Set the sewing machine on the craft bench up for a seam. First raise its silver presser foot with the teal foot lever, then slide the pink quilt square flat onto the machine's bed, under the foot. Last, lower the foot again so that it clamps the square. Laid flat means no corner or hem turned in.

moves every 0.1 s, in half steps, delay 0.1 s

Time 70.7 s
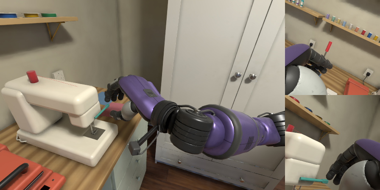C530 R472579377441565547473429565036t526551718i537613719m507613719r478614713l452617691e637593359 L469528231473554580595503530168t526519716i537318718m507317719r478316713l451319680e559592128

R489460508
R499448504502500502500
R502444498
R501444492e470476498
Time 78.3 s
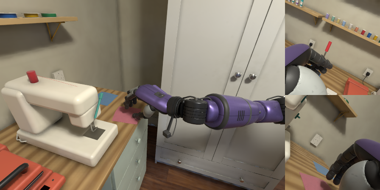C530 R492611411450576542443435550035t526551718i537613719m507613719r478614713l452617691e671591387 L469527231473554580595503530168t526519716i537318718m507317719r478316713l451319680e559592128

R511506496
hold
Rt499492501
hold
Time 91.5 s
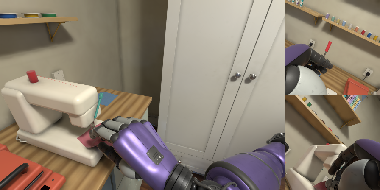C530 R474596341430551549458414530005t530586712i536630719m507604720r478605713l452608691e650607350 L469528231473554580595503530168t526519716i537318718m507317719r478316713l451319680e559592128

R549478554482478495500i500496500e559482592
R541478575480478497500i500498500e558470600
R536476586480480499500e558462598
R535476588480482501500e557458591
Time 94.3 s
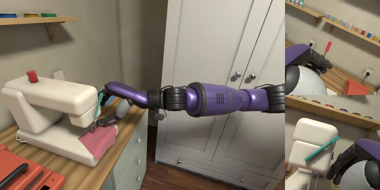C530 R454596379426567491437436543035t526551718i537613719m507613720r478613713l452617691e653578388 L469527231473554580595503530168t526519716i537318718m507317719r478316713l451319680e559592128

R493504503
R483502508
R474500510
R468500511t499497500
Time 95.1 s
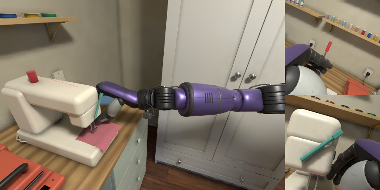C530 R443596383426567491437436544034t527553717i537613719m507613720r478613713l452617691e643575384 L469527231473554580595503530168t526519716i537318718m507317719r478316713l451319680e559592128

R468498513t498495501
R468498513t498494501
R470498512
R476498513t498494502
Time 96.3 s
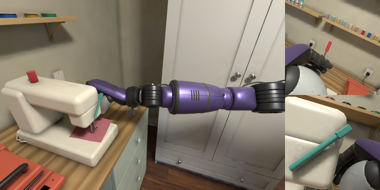C530 R433595387426567492437436544038t525548718i537613719m507613720r478613713l452617691e633570379 L469528231473554580595503530168t526519716i537318718m507317719r478316713l451319680e559592128

R510480499t499498500e480478497
R530482500t500501500e501490508
R549488499t502504500
R561500495t502504500
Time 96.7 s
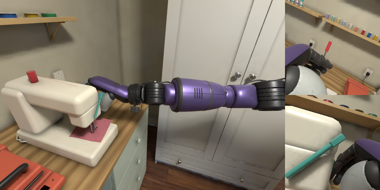C530 R439592387426567493438435544039t525548718i537613719m507613720r478613713l452617691e638571384 L469528231473554580595503530168t526519716i537318718m507317719r478316713l451319680e559592128

R563504495
R562508493 L502498498
R560506493t500501500
R553508494500496498500
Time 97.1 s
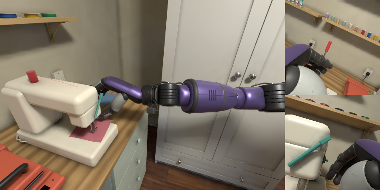C530 R452592387425566494439435545036t526551718i537613719m507613720r478613713l452617691e651577389 L469528231473554580595503530168t526519716i537318718m507317719r478316713l451319680e559592128

R544510492e516496515
R523514495e497492506
R508518497e483494493
R502518498e477496489
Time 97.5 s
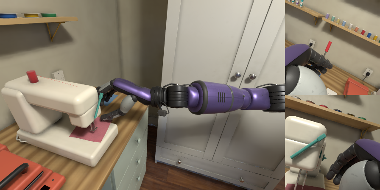C530 R458596386426567493438435543035t526551718i537613719m507613720r478613713l452617691e657578391 L469528231473554580595503530168t526519716i537318718m507317719r478316713l451319680e559592128

R503512496e478498487
R501506494e476500486
R499504492t500497500e472500484
R496504485e471502479
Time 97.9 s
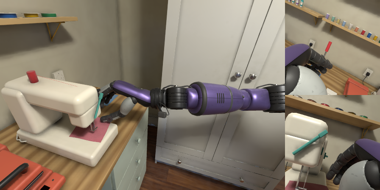C530 R457596386426567492437435543032t527555717i537613719m507613720r478613713l452617691e656578391 L469528231473554580595503530168t526519716i537318718m507317719r478316713l451319680e559592128

R493502479t499494501e467504477
R491502476e465504475
R491502476t499494501e468506473
R495502481t499493501e469504475
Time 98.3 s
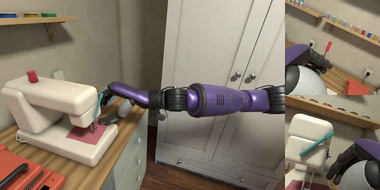C530 R455596382426567492437435543033t527554717i537613719m507613720r478613713l452617691e654579389 L469528231473554580595503530168t526519716i537318718m507317719r478316713l451319680e559592128

R498502486t499493502e473504478
R499502492t499492502e474502482
Re476500484
Rt499493501
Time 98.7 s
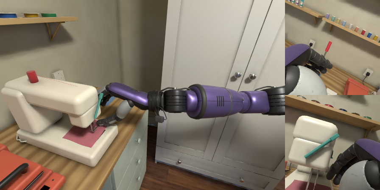C530 R455596380426567493437435543034t526553717i537613719m507613720r478613713l452617691e653580388 L469528231473554580595503530168t526519716i537318718m507317719r478316713l451319680e559592128

Rt499492501
hold
R502502498t499492502
R502496500
R502488500t499492502
R506482501
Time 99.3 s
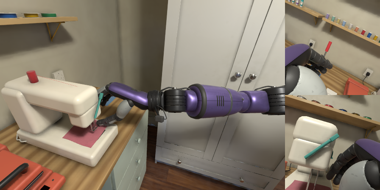C530 R455595380426567493437435543037t526549718i537613719m507613720r478613713l452617691e653579388 L469528231473554580595503530168t526519716i537318718m507317719r478316713l451319680e559592128

R520476501502502500500
R538472504504506501500t500502499
R560474503506508501500t500505499
R573478501508510499500t501506499e533512509
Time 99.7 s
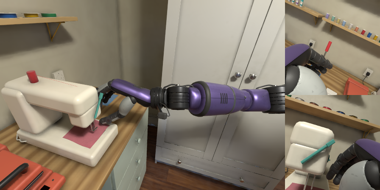C530 R460590381425567496439434544040t526546719i537613719m507613720r478613713l452617691e659581391 L469528231473554580595503530168t526519716i537318718m507317719r478316713l451319680e559592128

R578476495512514498500e529510508
R575468487517516496500
R570464478521518493500
R561458469524520491500
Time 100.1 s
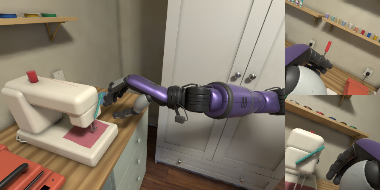C530 R477584381426566512445430545036t526551718i537613719m507613720r478613713l452617691e668585392 L469528231473554580595503530168t526519716i537318718m507317719r478316713l451319680e559592128

R543454454520514491500e464494487
R525454439518508488500e449486486
R510448431516504488500e436484480
R502446421514500490500e431484476
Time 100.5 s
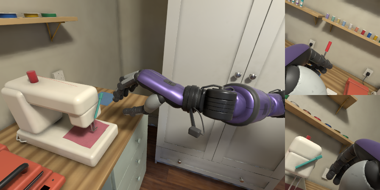C530 R486575373431566529446426540036t526551718i537613719m507613720r478613713l452617691e663584389 L469528231473554580595503530168t526519716i537318718m507317719r478316713l451319680e559592128

R500446421511498492500e431484474
R501450427509498491500e435484472
R500460443507498493500e447486476
R500472462505498497500e462490482
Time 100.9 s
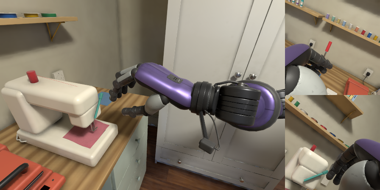C530 R486564357434567536443425534036t527551718i537613719m507613720r478613713l452617691e652582385 L469528231473554580595503530168t526519716i537318718m507317719r478316713l451319680e559592128

R501486482502498498500
hold
hold
hold
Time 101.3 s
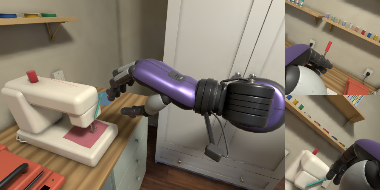C530 R486562355435567536442426533036t527551718i537613719m507613720r478613713l452617691e650581384 L469528231473554580595503530168t526519716i537318718m507317719r478316713l451319680e559592128

hold
hold
R493498503
R482496510
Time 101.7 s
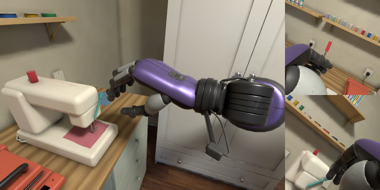C530 R485562355435567536442426532036t527551718i537613719m507613720r478613713l452617691e650581384 L469528231473554580595503530168t526519716i537318718m507317719r478316713l451319680e559592128

R467494519
R458494524500498500500
R465500529
R481508532e493492503
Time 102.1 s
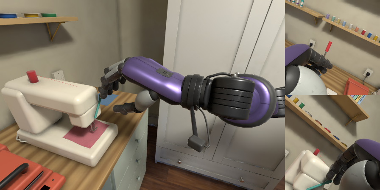C530 R477563360436568535440427532036t527551718i537613719m507613720r478613713l452617691e646579383 L469528231473554580595503530168t526519716i537318718m507317719r478316713l451319680e559592128

R499514534
R507522535
R511528534
R509530534
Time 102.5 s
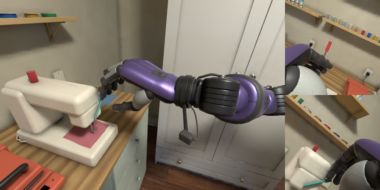C530 R477567367435567535441426532036t527551718i537613719m507613720r478613713l452617691e651579387 L469528231473554580595503530168t526519716i537318718m507317719r478316713l451319680e559592128

R508534529
R507536523e508508497
R506536517e503508496
R504532515
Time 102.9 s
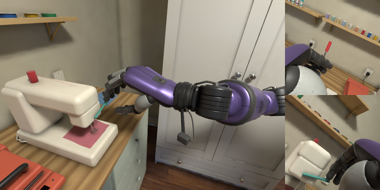C530 R478576373434567535441426532036t527551718i537613719m507613720r478613713l452617691e656581389 L469528231473554580595503530168t526519716i537318718m507317719r478316713l451319680e559592128

R503524508
R501510504
hold
R502500498
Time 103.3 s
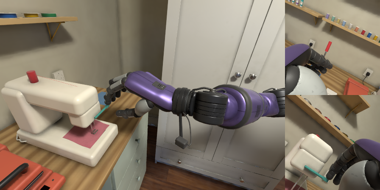C530 R478578373434567535441425532036t527551718i537613719m507613720r478613713l452617691e657582388 L469527231473554580595503530168t526519716i537318718m507317719r478316713l451319680e559592128

hold
Ri500499500
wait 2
R508494499t500492500i500508500m500508500r500508500l500508500
R519488497t500484500i500514500m500516500r500515500l500517500
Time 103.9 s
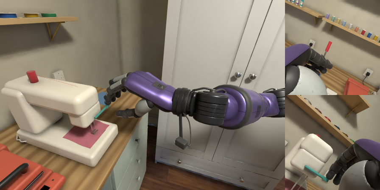C530 R478579373434567535441426532037t527551718i537614720m507613720r478614713l452617691e657582388 L469528231473554580595503530168t526519716i537318718m507317719r478316713l451319680e559592128

R536480491t500477500i500525500m500517500r500515500l501520500
R551474483500502500500t500475500i500525500m500519500r500517500l500522500
R567476473502504500500t500475500i500525500m500521500r500520501l500523499e516504504
R578482463502504500500t500475500i500523500m500523501r500524501l500520497e518508501
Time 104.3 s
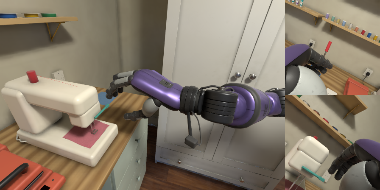C530 R486575371434566536442425532092t526522718i537643720m507638720r478636713l452646692e663583391 L469528231473554580595503530168t526519716i537318718m507317719r478316713l451319680e559592128

R586488454502506500500t500475499i500520499m500526500r500525500l500518495e517516494
R590490451502508498500t500476499i500524499m500529499r500525498l500519492e514520488
R586492450502508498500t500481498i500516500m500525499r500525499l499518492e508520485
R579492455t500489498i500507500r500518499e504518484
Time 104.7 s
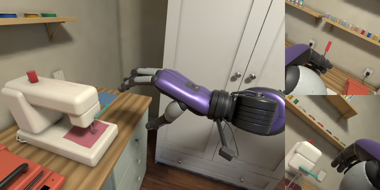C530 R505572362433564539446423533161t526488718i537677719m507674720r478670713l452673684e671587391 L469528231473554580595503530168t526519716i537318718m507317719r478316713l451319680e559592128

R560494466501506496500i500504499e496514487
R537496479
R516498488i500503499r500501500
hold
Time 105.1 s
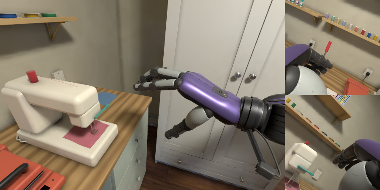C530 R516571356434563541447423534168t526481716i537683718m507683720r478684712l451678681e673590390 L469528231473554580595503530168t526519716i537318718m507317719r478316713l451319680e559592128

hold
hold
hold
hold
